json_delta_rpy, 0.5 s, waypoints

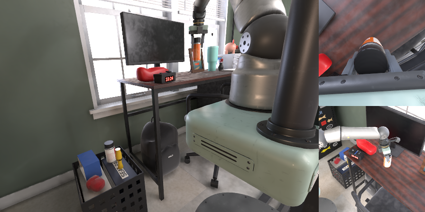R 578 -366 958, 14 -10 -98, -56 -83 0, 51. Base. Camera -128 449 872, 79 -54 -29, -58 -81 -6

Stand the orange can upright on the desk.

{"arm": {"position": {"x": 2.6, "y": -25.7, "z": -35.8}, "rotation": {"roll": -0.1, "pitch": -0.1, "yaw": -1.6}, "grip": 0.37}}
